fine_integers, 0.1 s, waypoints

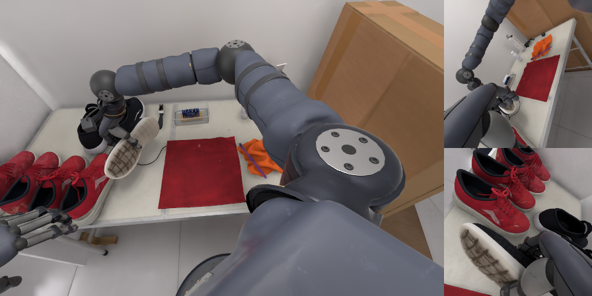R 579 -152 138, -29 -19 -94, 79 50 -34, 55, tips 18 10 127, 21 78 126, 3 81 126, -13 86 122, -28 87 109. L 368 100 263, 18 -15 -97, -6 98 -17, 88, tips 15 5 124, 21 -99 125, 4 -98 125, -13 -99 122, -27 -95 107. Camera 98 -57 628, 39 -46 -80, -76 -65 0
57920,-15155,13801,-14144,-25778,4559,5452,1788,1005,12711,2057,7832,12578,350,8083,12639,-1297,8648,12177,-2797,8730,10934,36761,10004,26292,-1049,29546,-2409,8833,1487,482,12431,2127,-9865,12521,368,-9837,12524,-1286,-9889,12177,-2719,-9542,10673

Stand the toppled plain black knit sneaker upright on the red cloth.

57769,-15213,14374,-14120,-25757,4613,3928,1645,3255,12617,2012,5579,12075,405,6697,12277,-1253,8280,12155,-2753,8557,10983,36684,10019,26236,-1053,29540,-2408,8802,1495,386,12435,2121,-9780,12523,373,-9858,12524,-1282,-9910,12174,-2793,-9875,10484
